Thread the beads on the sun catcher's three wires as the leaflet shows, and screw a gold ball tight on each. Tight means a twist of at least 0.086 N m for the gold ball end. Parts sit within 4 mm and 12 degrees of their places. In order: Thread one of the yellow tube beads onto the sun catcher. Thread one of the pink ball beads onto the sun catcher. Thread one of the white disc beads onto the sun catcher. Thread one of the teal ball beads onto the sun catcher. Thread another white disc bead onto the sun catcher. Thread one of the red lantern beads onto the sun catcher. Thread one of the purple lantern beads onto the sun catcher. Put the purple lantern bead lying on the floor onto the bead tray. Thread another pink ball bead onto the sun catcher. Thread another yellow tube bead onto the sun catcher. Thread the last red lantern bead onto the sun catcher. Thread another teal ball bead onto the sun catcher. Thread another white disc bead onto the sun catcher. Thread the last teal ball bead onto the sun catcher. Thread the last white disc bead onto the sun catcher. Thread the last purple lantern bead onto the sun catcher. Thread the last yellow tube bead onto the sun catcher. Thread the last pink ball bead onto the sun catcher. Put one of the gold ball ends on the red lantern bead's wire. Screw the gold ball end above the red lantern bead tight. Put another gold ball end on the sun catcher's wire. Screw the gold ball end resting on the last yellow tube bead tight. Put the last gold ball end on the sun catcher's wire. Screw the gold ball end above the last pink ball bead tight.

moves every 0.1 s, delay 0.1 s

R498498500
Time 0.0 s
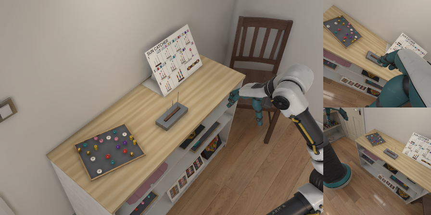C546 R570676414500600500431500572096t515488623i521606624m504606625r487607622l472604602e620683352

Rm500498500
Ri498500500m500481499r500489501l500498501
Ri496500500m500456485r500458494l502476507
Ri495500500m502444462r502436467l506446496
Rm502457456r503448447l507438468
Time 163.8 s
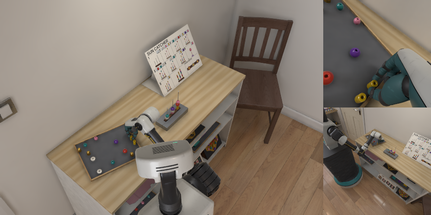C546 R462807495492599489419500559003t515533625i516560627m506543574r490540566l479539559e529796430

Rt501509497i502490496m500500497r500500497l501500497
Rt501512497i502490497
R502494500m500500497r500500497l501501497
R505488502500499500500t501511497m500500497r500500497
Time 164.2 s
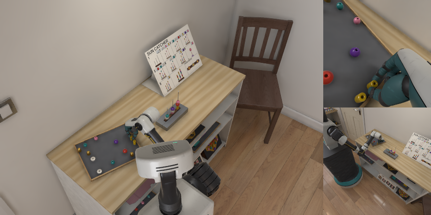C546 R462807495492599489419500559002t515534625i516558626m506544572r490540563l479539557e529796430

R512481507500497500500t501510497i501489496m500500497l500500498
R520476513500494500500m500500497r500500497l500500498
R529474518500492500500
R535473522500491500500m500500497r500501497l500501498
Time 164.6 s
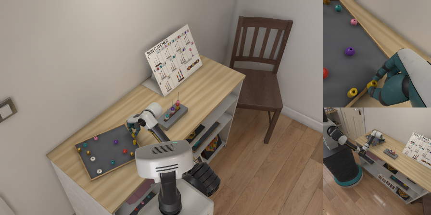C546 R467801497493599488417500555002t515534625i516558626m506544568r490540560l479539554e534792436

R538473524500490501500t501508498i501492498m500500497
R539473525500490501500t501506498i501494498m500501498r499502499
R540474525500490500500m500501500r499501501l500500501
R540475526500489500500i501493498m500500502r500500502
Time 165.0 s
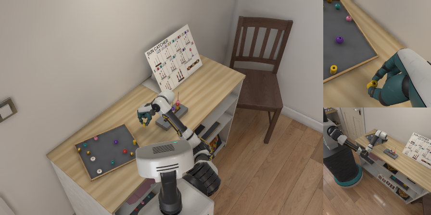C546 R482791507494599487410500544003t515534625i516559626m506544565r490541557l479540552e550780447

R540476526500489500500t500507498
R539477525500490501500t500508498i501492498r500500501
R537479523500491500500i501491497m500500499
R532481519500492500500t501509498i502490497r500501499
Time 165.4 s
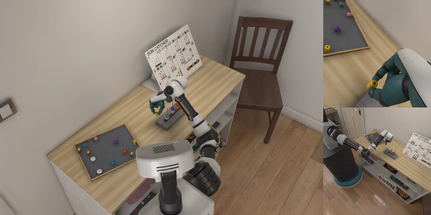C546 R498783518496599486405500530003t515534624i516559626m506544567r490541559l478540554e557766454

R525486515500493500500t501510498m500500498r500501498l500501499
R519489511500495500500t501509498i501492498
R513493507500496500500t501506498i501494498
Rm500500501r500499501l501499501
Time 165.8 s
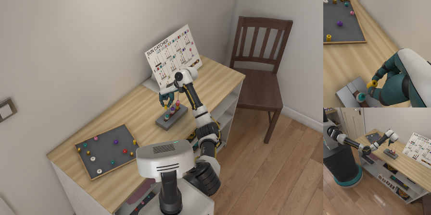C546 R509777525496599486402499521003t515534625i516559626m507544565r490542558l478541553e555759458

Rm500500502r500499502
Rl501499502
hold
hold
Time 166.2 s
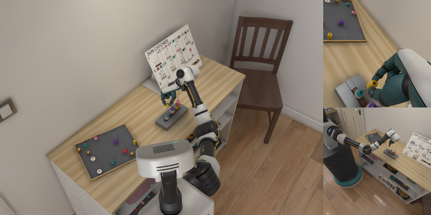C546 R511777526497599486402499519003t515533624i516558626m507544567r490541560l479540554e554758459

R500500499
R499502499
R499503499
R500504498
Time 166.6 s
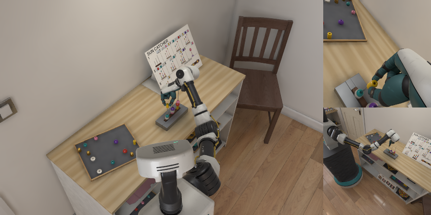C546 R510777526497599486402499519003t515533624i516558626m507544567r490541560l479540555e554758459

R500503498
R500502498
R500501498
hold
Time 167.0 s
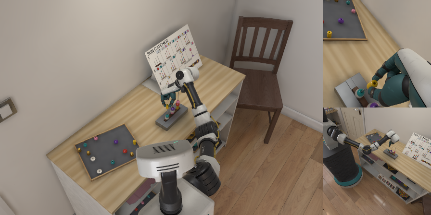C546 R510779526497599486402499519003t515533624i516558626m507544567r490541560l479540555e554759458

hold
hold
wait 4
R500504498
R501511498
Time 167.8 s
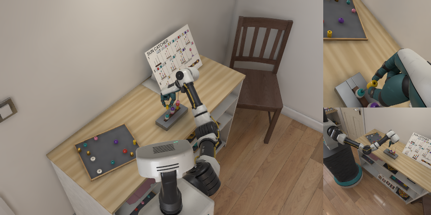C546 R510780526497599486402499519003t515533624i516558626m507544567r490541560l479540555e554759458

R501518498
R501520498
R500519498
R500515498t501505499i500495499m500500501
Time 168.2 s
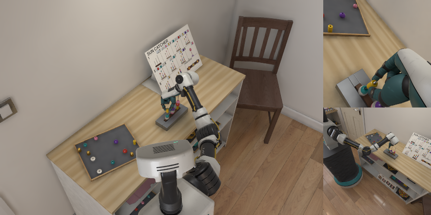C546 R511787526497599486402500519003t515533624i516559626m507544567r490541560l479540555e556761457

R500508498t500502500i500498500
R500503498t500499500i500501500m500500499
Rt500497500i500503500m500500499
Rt500495499i500505499
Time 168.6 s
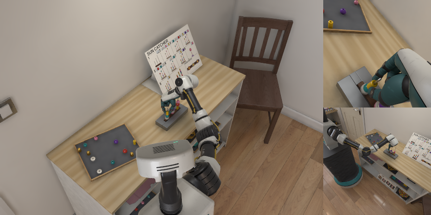C546 R511791526497599486402499519005t515532625i516560626m507544567r490541560l479540555e556763456

Rt500494500i499506499m500499503r500500502l500500502
Rt500498500i499504499m500498504r500500503
Rm500499504r500501503
R500492498m500499503r500500502l500500502
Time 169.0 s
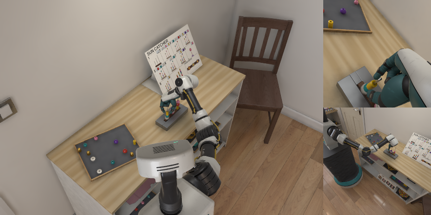C546 R511791526497599486402499519011t515528624i515565625m507543570r490541562l479540556e556763456

R500482498m500500502r500500502
R495477493t500495500i500505500m500500502l500500502
R485480483r500500502
R475489472501499499500t500495500m499501501r500499501
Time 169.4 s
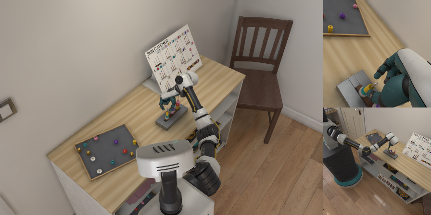C546 R509786525497599486402499519014t515527625i515568625m507542573r490542564l478540558e556762457

R467500465m499501501l500499501
R462508462500498500500r500499501
R460512460
R460513460500498501500
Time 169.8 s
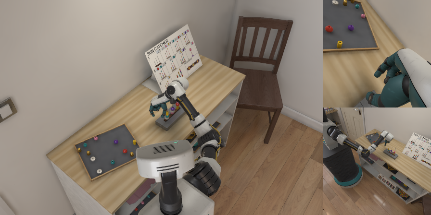C546 R496787511498599487401500517019t515523624i515571625m506543574r490540566l478539559e558768453

R461513460500498500500l501500500
R461512460500498500500
R460513460500498500500
R460513460500498500500
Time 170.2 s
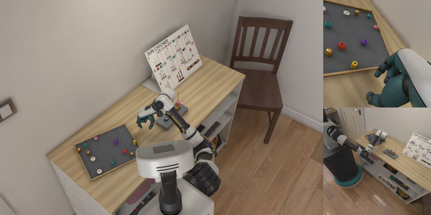C546 R479792496498599487401500515019t515523624i515571625m506543574r490540566l479539560e551779448

R461513461500498500500
R464512463500498500500
R467512466
R471510470500499500500
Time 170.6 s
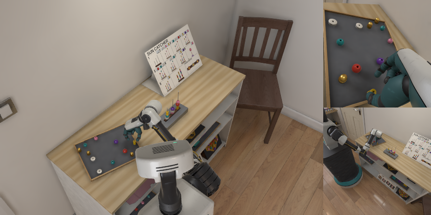C546 R464798482498599487401500512019t515523624i515571625m506543574r490540566l479539560e535791438

R477507476500499500500
R484504483
hold
hold
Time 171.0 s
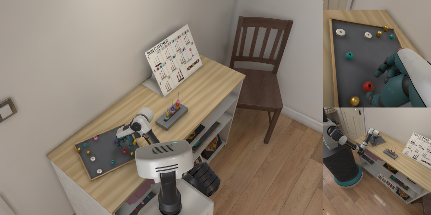C546 R455802473499599486401500511019t515523624i515571625m506543574r490540566l479539560e522797428

hold
hold
hold
R499499499
hold
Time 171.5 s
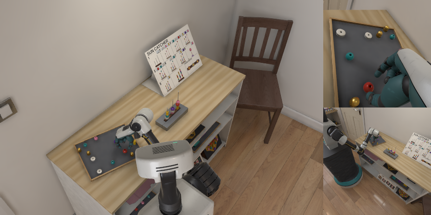C546 R455802473499599486401500511019t515523624i515571625m506543574r490540566l479539560e522797428

hold
R500498499
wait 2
R500505499
R501511499
R501516499
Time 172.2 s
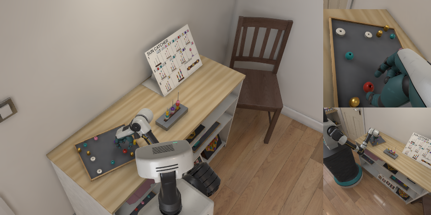C546 R455803474499599486401500511019t515523624i515571625m506543574r490540566l479539560e522797428

R501515499t501506500i500496500
R500511499
Rt500505500
R500500498t500505500i500496500
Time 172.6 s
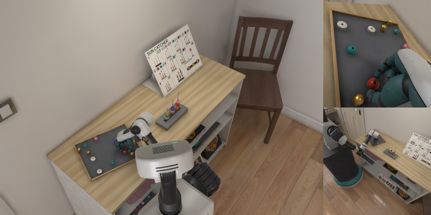C546 R455809474499599486401500511013t515528624i515568625m506543574r490540566l479539560e523799425

R500499498i500496500
Rt500504500i500496500
Rt500502499i500497499
Rt500506498i500493498m500500498r500500498l500500498
Rt501508497i501492497m500500497r500500497
Rt501509498i501492498l501500497
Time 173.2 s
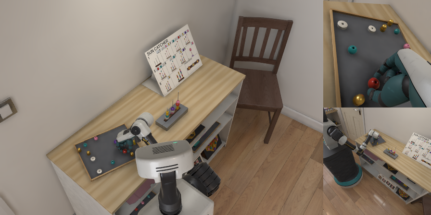C546 R455809474499599486401500511009t515530624i515565625m506543573r490540565l479539559e524799425

R502495501m500500497r500500497
R505488504m500500497r500500497l501501497
R513481512m500500497
R521477520m500500497r500500497l500500498
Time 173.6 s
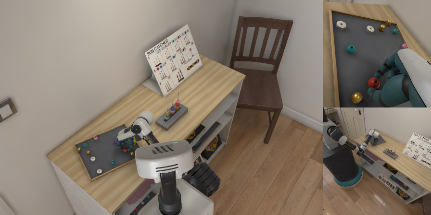C546 R457807475498599486401500511008t515531624i515565625m506544569r491540561l480540555e524798426

R529476527m500500497l500500498
R534476532m500500497r499500497l500500498
R537477534
R537477535m500501497r500501498l500501498
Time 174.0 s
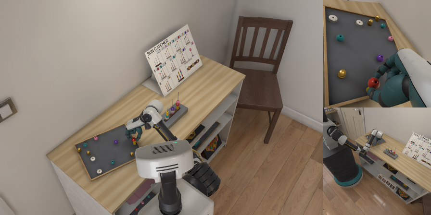C546 R469798486499599487401500511008t515531624i515565625m506544565r490540558l479540553e537790438

R538478536
R538479536
R538479536r499501499l500501499
R538479536
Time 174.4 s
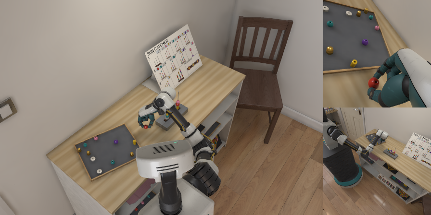C546 R484790501499599486401500511009t515531624i515565625m506545563r491541557l479541551e551778449

R538480535
R538480535t500508498r500502499
R535482532
R531484528
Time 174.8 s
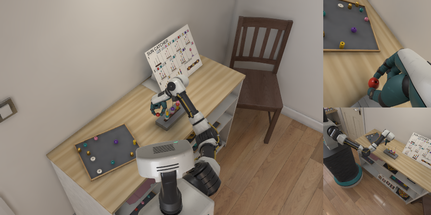C546 R498784514498599486401500511009t515531624i515565625m506545563r490542556l478542551e556766455

R525488523
R519491517
R512494510
hold
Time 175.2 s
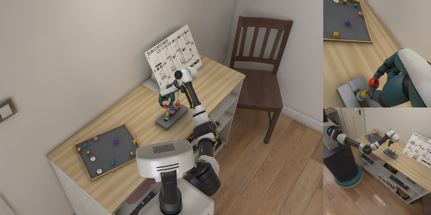C546 R510779525498599486401500511009t515531624i515565625m506545563r490543556l478542551e552759459

R502498499
hold
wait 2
R500498498500499500500
R500499498
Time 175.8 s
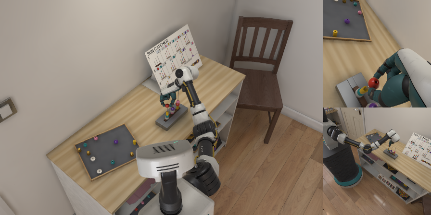C546 R511779526499599486401500511009t515531624i515565625m506545563r490543556l478542551e552758459

R500501497
R500503497
R501503498
R501503498
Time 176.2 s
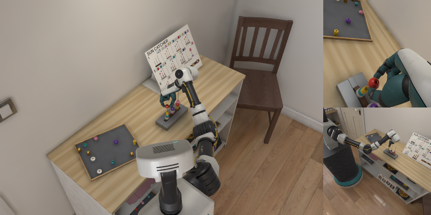C546 R511780525499599486401500510009t515531624i515565625m506545563r490543556l478542551e552758459

R500503498
hold
hold
hold
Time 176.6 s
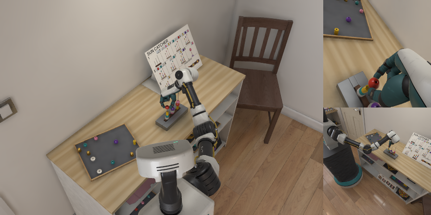C546 R511782525499599486401500510009t515531624i515565625m506545563r490543556l478542551e552759459

hold
hold
Rt502508498
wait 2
R501503497
R501508497
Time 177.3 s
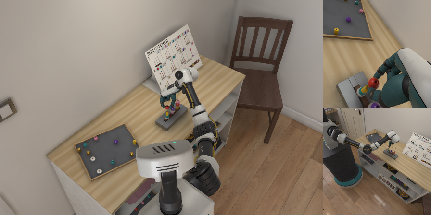C546 R511782525499599486401500510009t515531624i515565625m506545563r490543556l478542551e552759459

R502511498
R501510498t501506499i501494499
R501506498t500502500i500498500
R500502498t500499500i500501500
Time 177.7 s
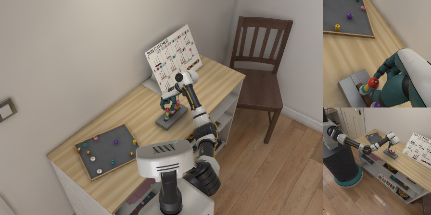C546 R511786525499599486401500510009t515531624i515566625m506545563r490543556l478542551e553760458

Rt500497500i500503500
Rt500495500i500504500
Rt500496500
Rt500496500i500501500m500499504r500499502l500499501
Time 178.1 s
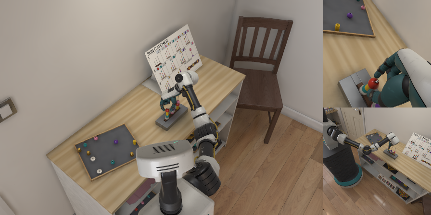C546 R511787525499599486401500510015t515527625i515569626m506545563r490543556l478542551e553761458

Rm500500506r500498506l500498505
R500493498t500499500i500498500m500500506r500498504l500499504
R500483498i500499500m500500506r500497505l501499506
R495477494m500500505r500498504
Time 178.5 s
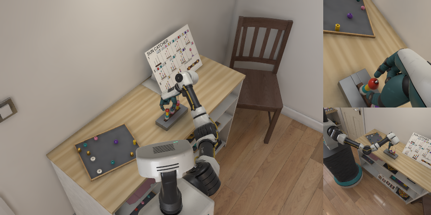C546 R511787525499599486401500510017t515525625i515570626m506544568r490541560l478540554e553761458

R487479485500501500500m500499504l501499504
R477490474500501500500m500500502r500500502l500500502
R469501465500502500500m500500502r500500502
R463509460r500501501l500500501
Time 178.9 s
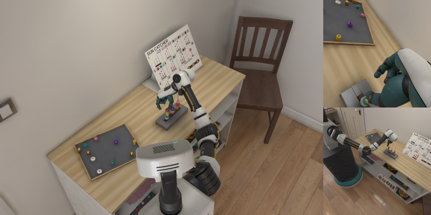C546 R505780519499599487401500511017t515525625i515569626m506543573r490539564l479539559e555761457

R461511458r500501501
R462511460500501501500r500501501
R462511460500502500500
R462512460500502500500
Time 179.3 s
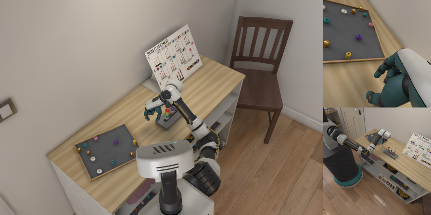C546 R489785503498599487401500513017t515525625i515569626m506543574r490540566l479539560e557770452

R462512460
R462512460500501500500
R462511460500502500500
R462512459
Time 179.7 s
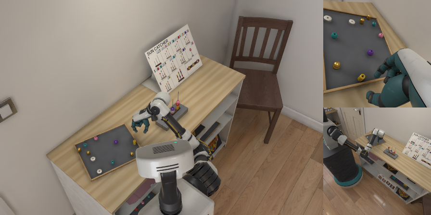C546 R473791488498599487401500515017t515525625i515569626m506543574r490540566l479539560e547783445

R462512459500501500500
R462512460500501500500
R462512461500502500500
R463512461
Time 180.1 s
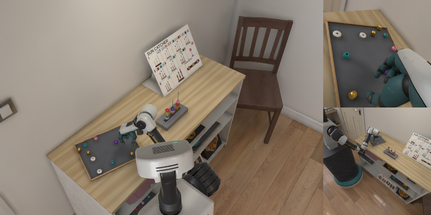C546 R458796473498599486402500518017t515525625i515569626m506543574r490540566l479539560e527795432

R467510464500501500500
R472508469
R477507475
R484505482
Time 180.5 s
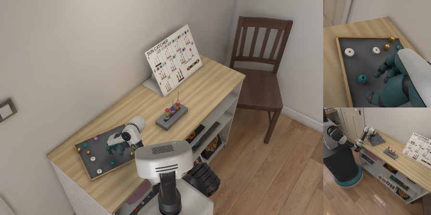C546 R445801460497599486402500519017t515525625i515569626m506543574r490540566l479539560e507800413

R492502491500501500500
hold
hold
hold
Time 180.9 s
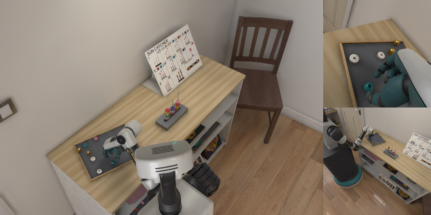C546 R442802457497599486402500520017t515525625i515569626m506543574r490540566l479539560e502800407

R500498498
hold
R500502498
R499508499
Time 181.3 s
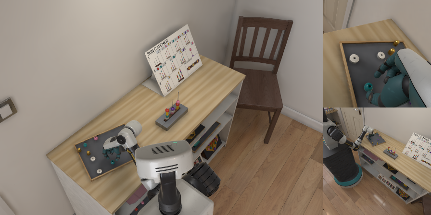C546 R442802456497599486402500520017t515525625i515569626m506543574r490540566l479539560e502800407

R499514499
R499516499
R500513498t500506500i500494500
R500507499501500500500
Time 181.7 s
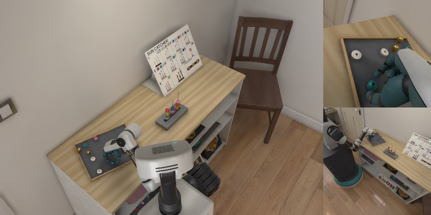C546 R441808456497599486402500520017t515525625i515569626m506543574r490540566l479539560e503801405

R500502499t500506500i500494500
Rt500505500i500494500
Rt500503500i500494500
Rt500504499i500496499
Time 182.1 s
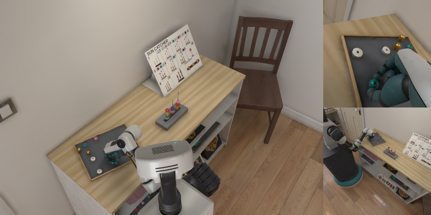C546 R441809457497599487402500520008t515531625i515563626m506543574r490540566l479539560e504802404

Rt500508497i501492497m500500497r500500498l500500498
R501498499t501510497i502492497r500500497l501500497
R504492503t501511497i502490497m500500497
R509486508m500500497r500500497l501501497
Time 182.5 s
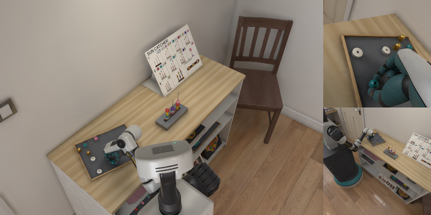C546 R442809457497599487402500520007t515531624i516562626m506544572r490540564l479539558e504802404

R517481517m500500497r500500497
R525479526m500500497l500500498
R532477533m500500497r500500497l500500498
R535478535
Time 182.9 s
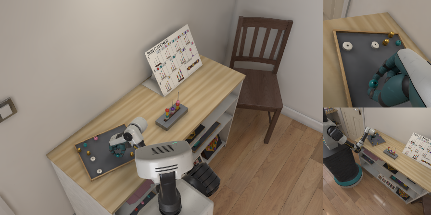C546 R449802465497599487402500520006t515532624i516562626m506544569r490540561l479540555e511801414

R536478536m500500497r500501497l500501498
R536479537
R536480537m500500497l500501498
R537481538m500500497r499501498
